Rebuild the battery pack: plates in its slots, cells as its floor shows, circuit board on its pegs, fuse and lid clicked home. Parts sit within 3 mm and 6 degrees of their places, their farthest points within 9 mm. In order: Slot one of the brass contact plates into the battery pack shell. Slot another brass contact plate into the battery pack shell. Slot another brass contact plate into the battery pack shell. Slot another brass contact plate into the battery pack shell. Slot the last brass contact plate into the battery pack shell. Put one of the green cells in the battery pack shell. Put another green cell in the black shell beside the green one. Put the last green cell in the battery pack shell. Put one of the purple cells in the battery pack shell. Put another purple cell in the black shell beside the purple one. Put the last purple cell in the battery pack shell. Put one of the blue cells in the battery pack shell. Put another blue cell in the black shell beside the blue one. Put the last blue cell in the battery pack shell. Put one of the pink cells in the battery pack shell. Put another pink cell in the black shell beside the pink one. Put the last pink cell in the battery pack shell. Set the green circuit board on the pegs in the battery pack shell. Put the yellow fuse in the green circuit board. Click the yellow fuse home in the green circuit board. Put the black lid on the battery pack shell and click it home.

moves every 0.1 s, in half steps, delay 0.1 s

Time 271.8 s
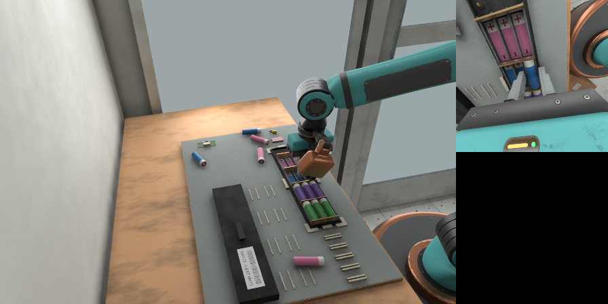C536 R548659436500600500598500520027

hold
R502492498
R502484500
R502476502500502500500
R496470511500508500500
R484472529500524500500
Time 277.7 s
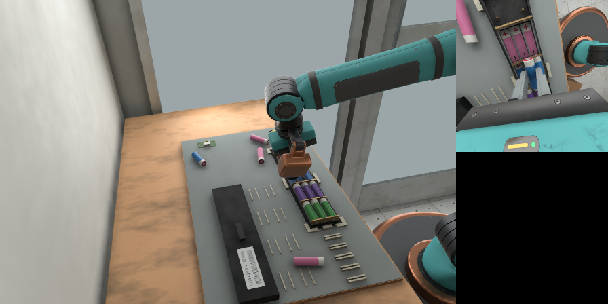C536 R542653435524596514595474515017

R503502496
hold
hold
R504498501
R504498501
R504502501
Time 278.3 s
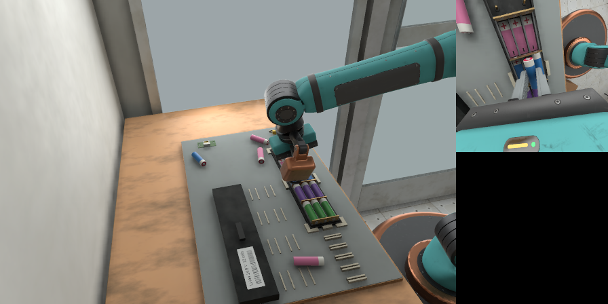C536 R543654435524596514595474517017

R502504500
R502510498
R503512497500502500500
R503514497494502499500
R502514500486500497500
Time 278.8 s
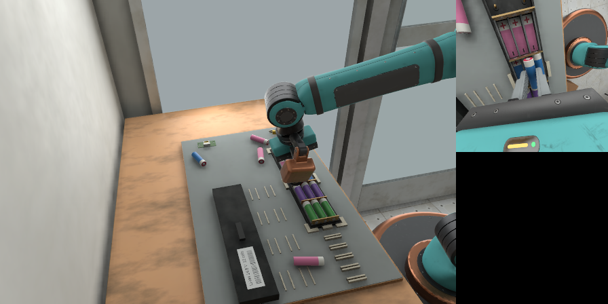C536 R543656434524596513595474517017

R502512502484500497500
R502510500488500498500
R502506498494500499500
hold
hold
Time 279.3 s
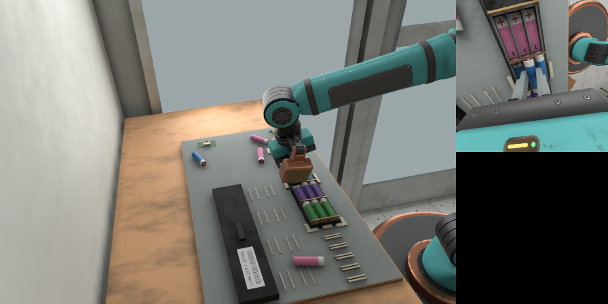C536 R543659435526596505594473519017

hold
R502498500500500500509
hold
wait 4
R502492498
R502484500
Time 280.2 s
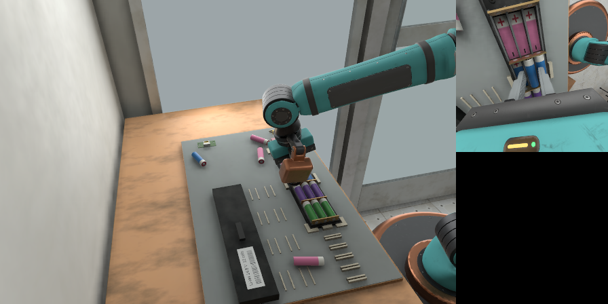C536 R543659435526596505594473519026

R498476502
R489472504500498502500
R465476513497494504500
R434482523496490507500
R398490538494484511500
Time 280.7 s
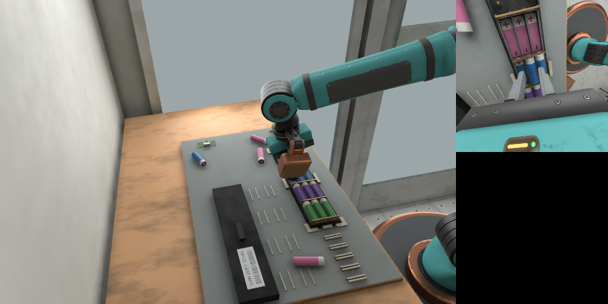C536 R539654436525597505594475521026

R373494545493480513500
R357496552492478515500
R351498553493478517500
R350498554494476517500
R351498554496476518500
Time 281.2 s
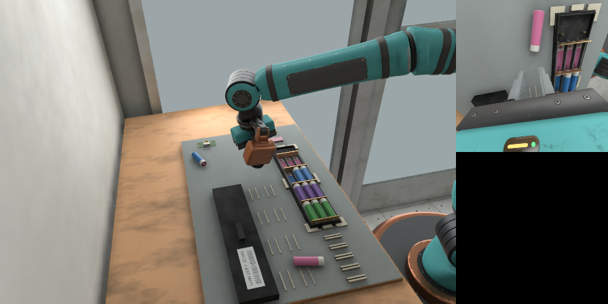C536 R509653446515599502592485536026

R351498554495476517500
R354498551496478518500
R371498545497480516500
R393498538498484512500
R430500524499488509500
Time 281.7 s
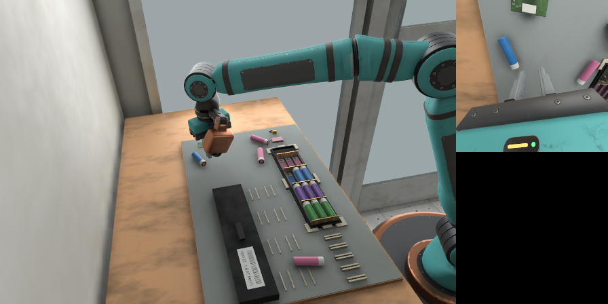C536 R477654458503600500585497552026

R461504514
R485504505
R496502502
hold
R503500499
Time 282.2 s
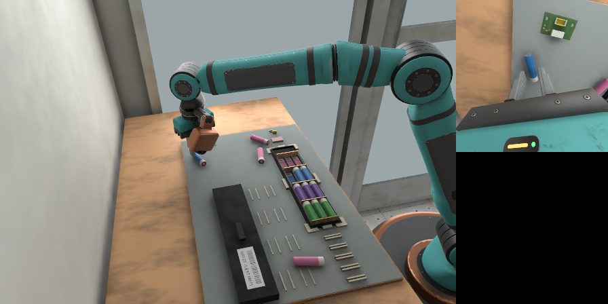C536 R470655461500600500583500555026

hold
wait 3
R504496498
hold
hold
R503496499
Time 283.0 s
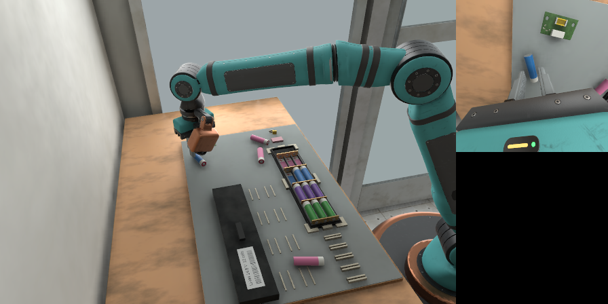C536 R470655460500600500583500555026

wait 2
R503502499
R503508499499498502500
R501516498
R503520499
R503520499
R503516499
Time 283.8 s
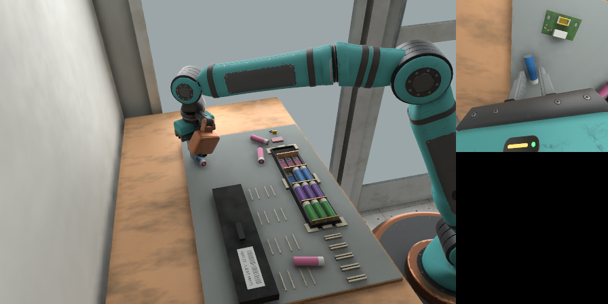C536 R470658460500600499583501556026

R503508499
hold
hold
hold
R501496498500500500488
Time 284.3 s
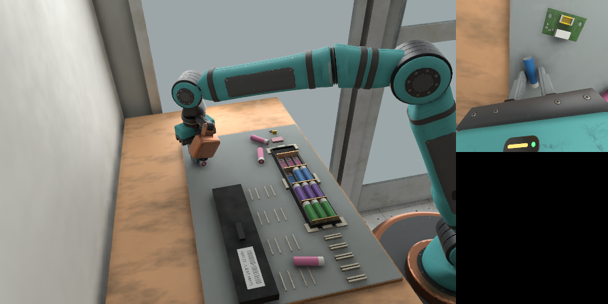C536 R470660460500600499583501556026

hold
hold
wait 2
R503490499
R503482499
R504468501502502501500
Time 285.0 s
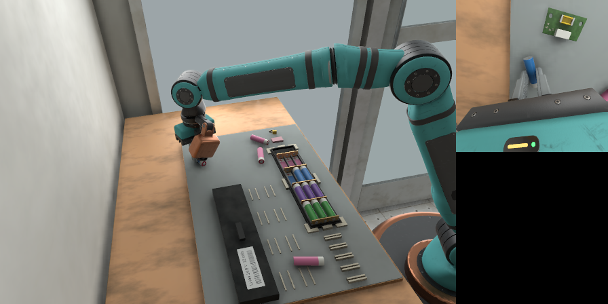C536 R470660460500600499583500556017

R506460499502504501500
R515458496500518500500
R525464491501536498500
R544474483502562497500
R558484477506584494500
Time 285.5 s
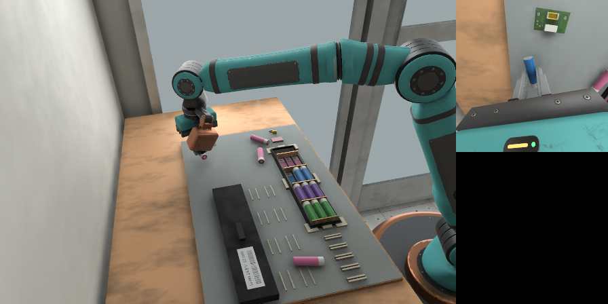C536 R473652459501600500592499539017

R571492471507602494500
R574496470508610494500
R578496470510612497500
R578496471512612497500
R579496469512614497500
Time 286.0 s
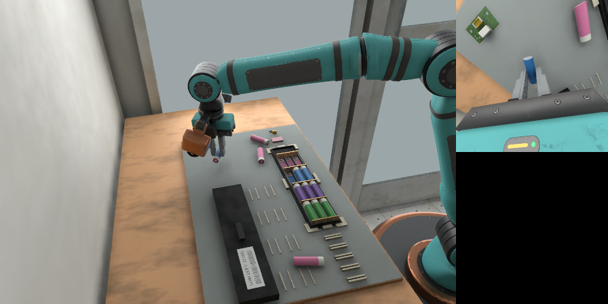C536 R489652453506600504591496459017

R578496469512614497500
R578498470515614498500
R578498470517614498500
R578496469520614500500
R578496470520612502500
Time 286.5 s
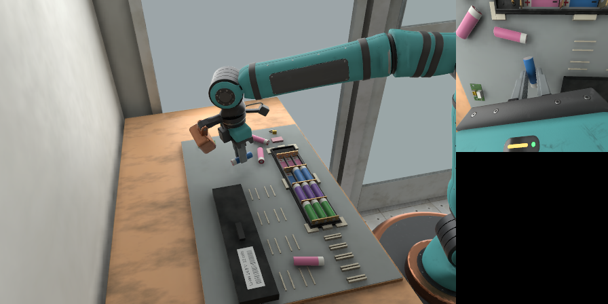C536 R506652446513599507526504404017

R578496469520612503500
R578496470522612503500
R578496471524612504500
R577496468525612503500
R576498470527610504500
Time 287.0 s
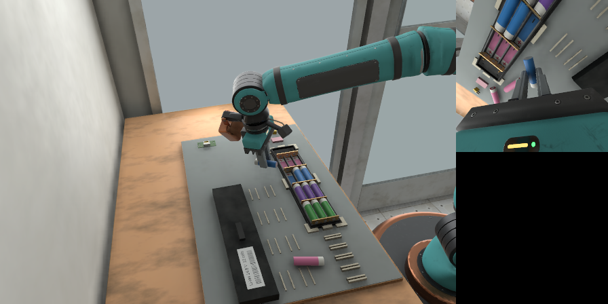C536 R523652439518598511444519419017

R573498470527608505500
R566498474525596504500
R556498476521580505500
R538502485514554502500
R523502493508530500500
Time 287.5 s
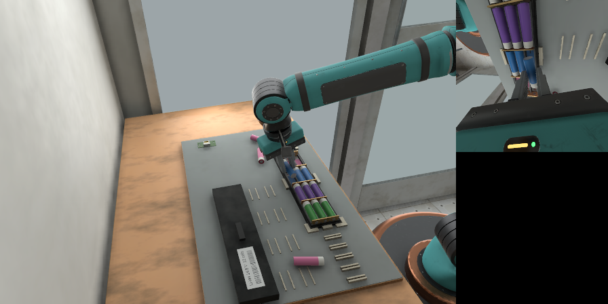C536 R536652434523596514406526477017

R511506496504512499500
R506504499502504500500
R504500499
hold
hold
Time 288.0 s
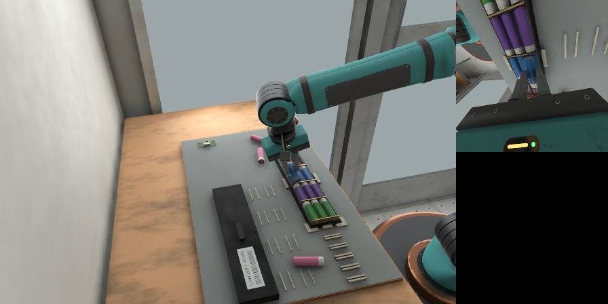C536 R537653434524596514405526483017

R500502500
R500504500498500498500
R502510498
R503512496
R504514499494500499500
R502516500488500498500
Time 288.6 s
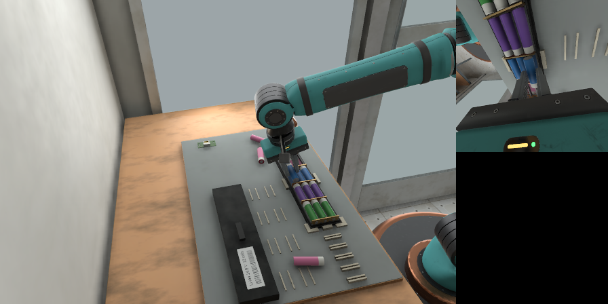C536 R537656433525596513405527483017

R502514502484500498500
R502510500488500498500
R502504498
hold
hold
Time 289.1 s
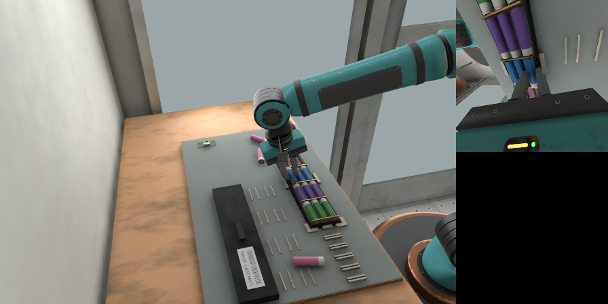C536 R537658434526596505406527481017

hold
R502498500500500500509
hold
hold
hold
hold
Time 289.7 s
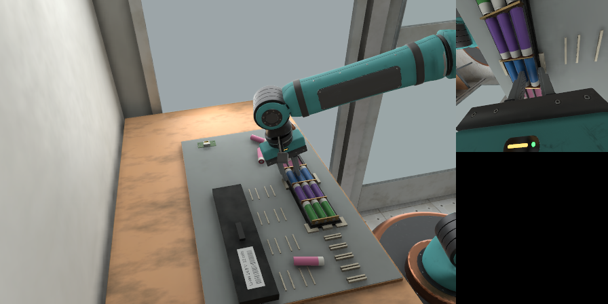C536 R537659434527596505406527481026

hold
hold
R502490498
R502484500
R501476504500500502500
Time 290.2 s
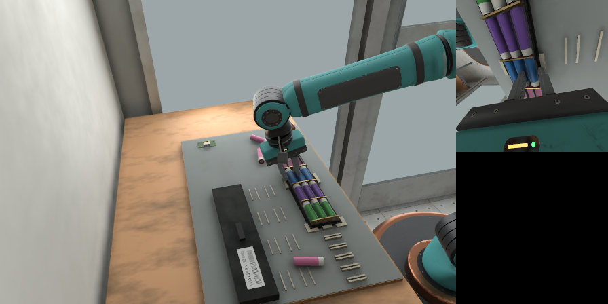C536 R537658434527596505406527481026

R496472511499502504500
R479474534500508510500
R459482559498512518500
R440492590499518526500
R428496608497522530500
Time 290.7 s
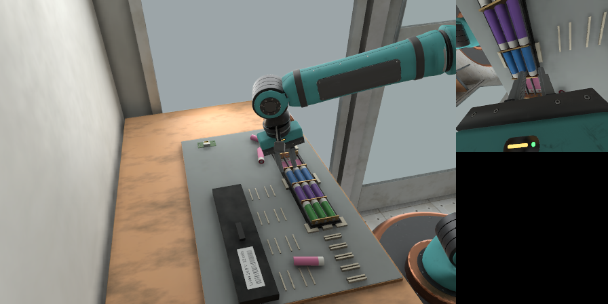C536 R532654441520598503403520485026

R429496607498522530500
R436500594497520526500
R458502565499514520500
R477504537500508512500
R492504514
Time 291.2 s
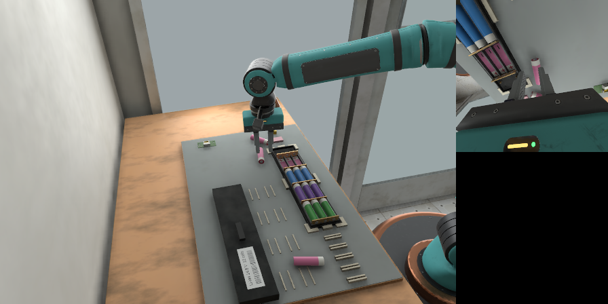C536 R518654461502600499400502499026

R498504504
hold
R502500500
hold
hold
R502504498
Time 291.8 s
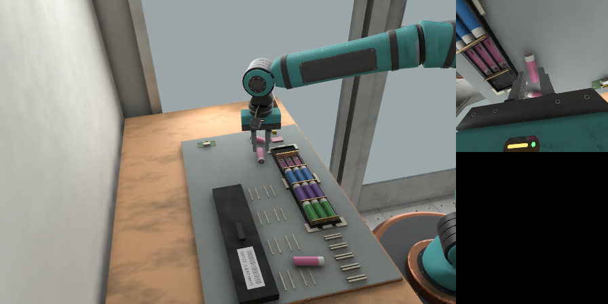C536 R518655462500600500400500500026

R502510498500502502500
R502518498
R504522498
R504520500
R502516500502500500500
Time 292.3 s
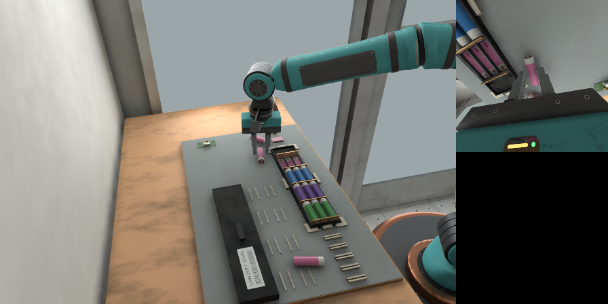C536 R518659462500600500400500501026

hold
hold
hold
hold
R502498498500500500488
hold
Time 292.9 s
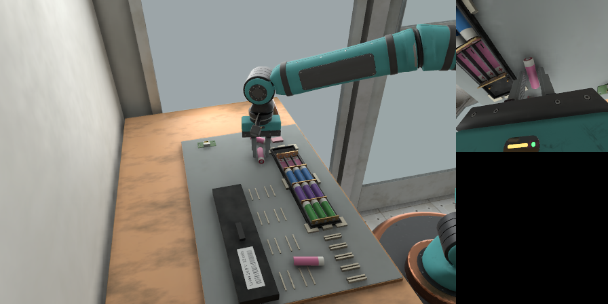C536 R517661462500600500400500501026

hold
hold
R504494500
R504488500
R504476500
R502466500
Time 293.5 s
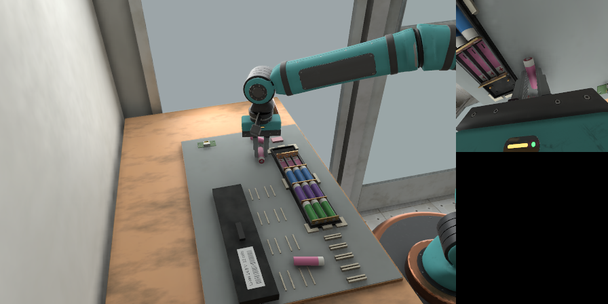C536 R518659462500600500400500501017

R504460500500492500500
R508460498500480500500
R514468496500458500500
R520480493502434500500
R527490491502414500500
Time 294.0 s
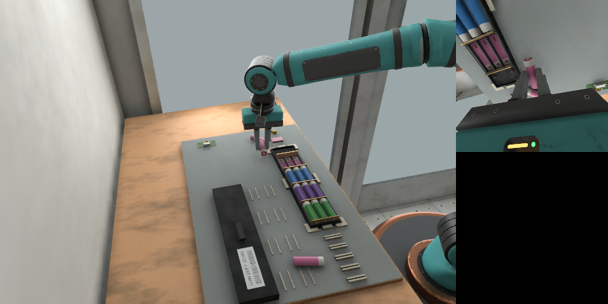C536 R519652461500600501402500479017

R531494488504400501500
R534496489503394499500
R534496489503392499500
R533498491504390498500
R533498489504390499500
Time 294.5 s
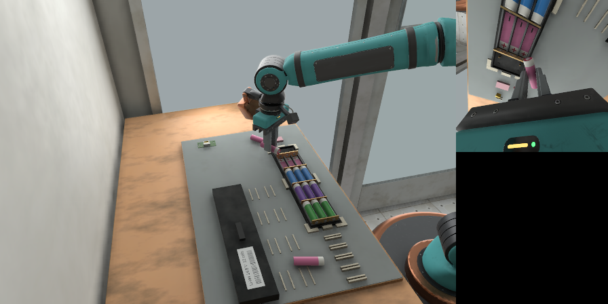C536 R526652459499600503447502415017

R533496489503390498500
R534496488503392497500
R534496488503390495500
R534498490504390496500
R533498490505390495500
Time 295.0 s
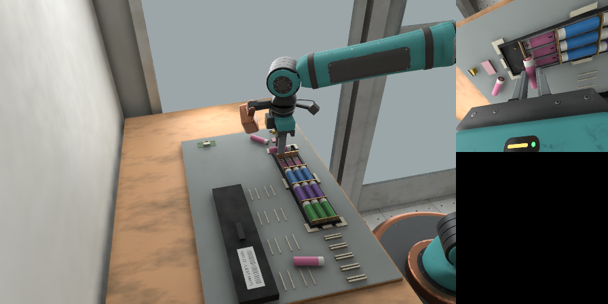C536 R533652456499600505529505404017

R532496491504392495500
R532496489505390494500
R533498490505390494500
R533498488504392493500
R533498488503394493500
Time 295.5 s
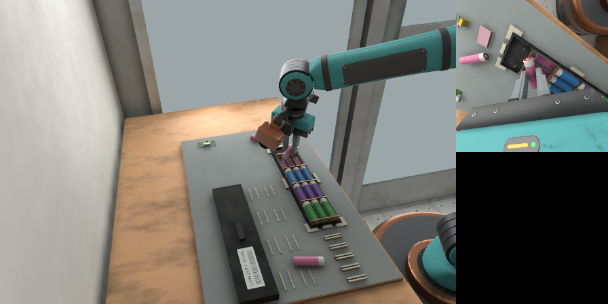C536 R540652454498600508591505458017

R530498489503402492500
R527496491502414493500
R520500494503438494500
R512504497502462496500
R509504497500482498500
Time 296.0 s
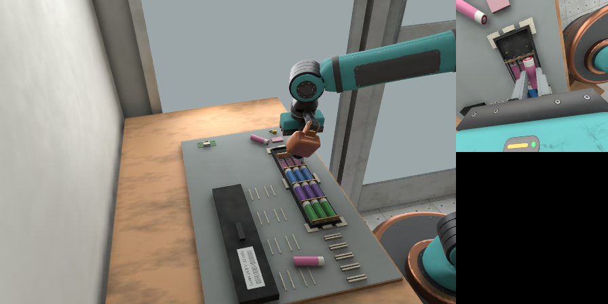C536 R544653453498600509599500516017

R504504499
hold
hold
hold
R502500500502498500500
R502504500
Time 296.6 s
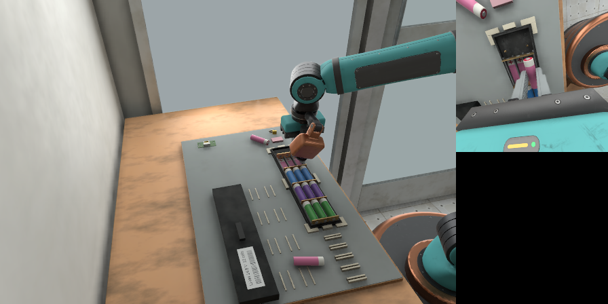C536 R545654453498600509598500520017

R502510499
R503512497
R503518497492500500500
R502520499486500499500
R501520502484500498500
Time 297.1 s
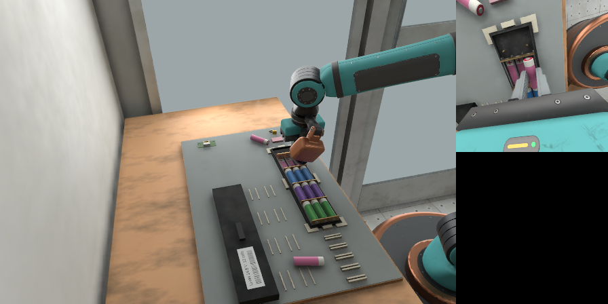C536 R545657452499600505598500520017

R501514502488500497500
hold
hold
hold
R502498498500500500509
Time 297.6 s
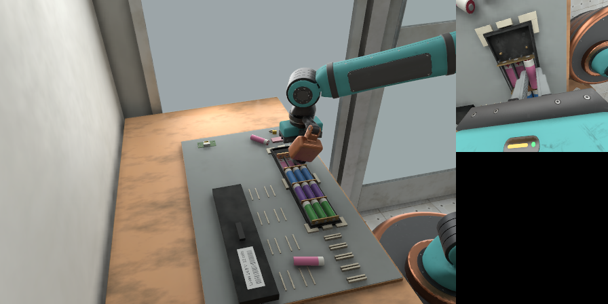C536 R545659453500600500598500520017

hold
hold
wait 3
R502492498
R502484498
R502474500500504500500
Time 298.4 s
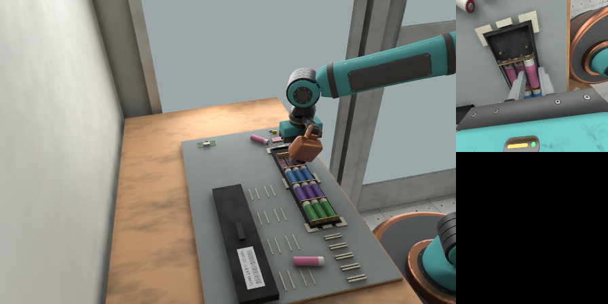C536 R545659452500600500598500520026

R499470504500510500500
R491472513500526500500
R484476521500546502500
R475486531500570502500
R469492538500588500500
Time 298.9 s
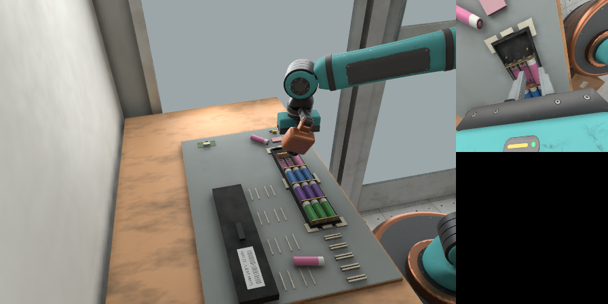C536 R542654456500600500600500495026

R464496544500600500500
R460498546500606500500
R460496549501608502500
R460498548500608500500
R461496547500606500500
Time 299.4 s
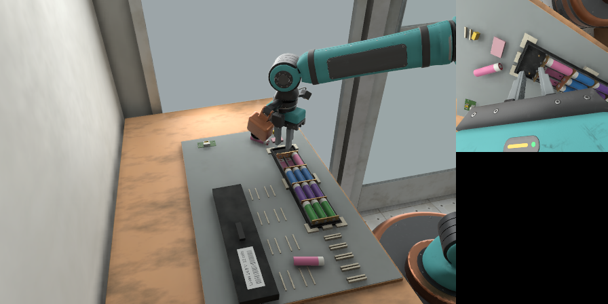C536 R533653466500600500566500425026

R462498546500606500500
R462496547502608501500
R461498547502608501500
R463498547502606500500
R463498544500602500500
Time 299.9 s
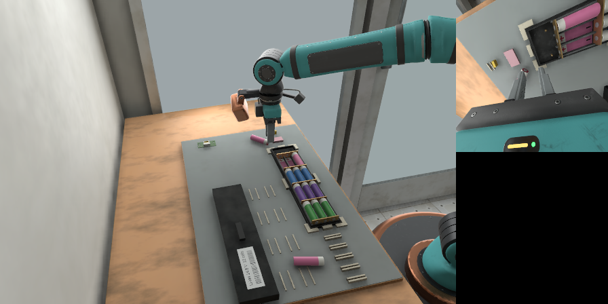C536 R524654477500600500489500401026

R470498537500588500500
R475500530500570500500
R484502520501546502500
R492504511501526502500
R499506503
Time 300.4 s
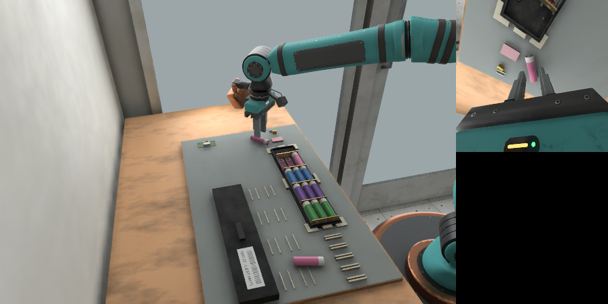C536 R518654483500600500443499418026

R503506500
R503502500
hold
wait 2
R502502499500502500500
R502508499
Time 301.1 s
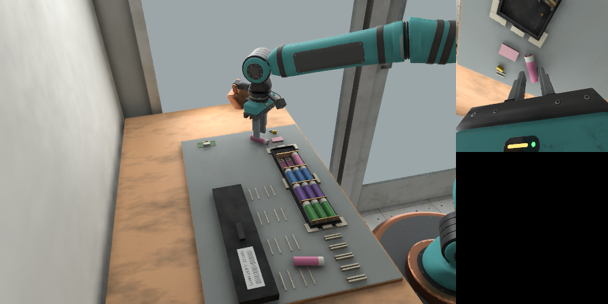C536 R518655483500600500442500419026

R503516500502502499500
R503522500
R504520499
R503516498
R503508498
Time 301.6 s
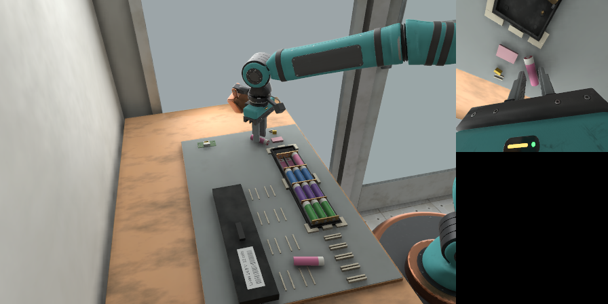C536 R518660483500600500441501419026

hold
hold
R503496500
hold
R503496500500500500488
hold
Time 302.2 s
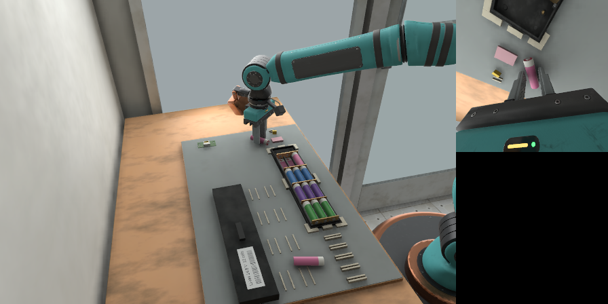C536 R518661483500600500441501419026

hold
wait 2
R502490499
R502482499
R502470499
R504462499500496500500
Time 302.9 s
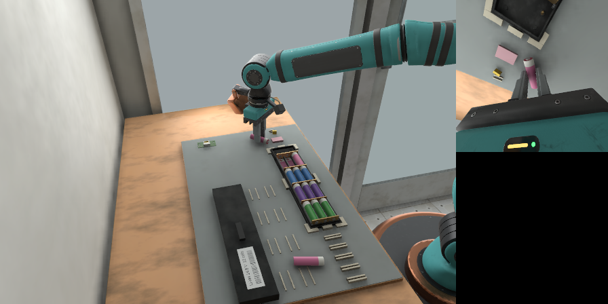C536 R518658483500600500441501419017

R508460494500486500500
R512464486500470497500
R520476472503444493500
R526486463503420489500
R532494453501402488500
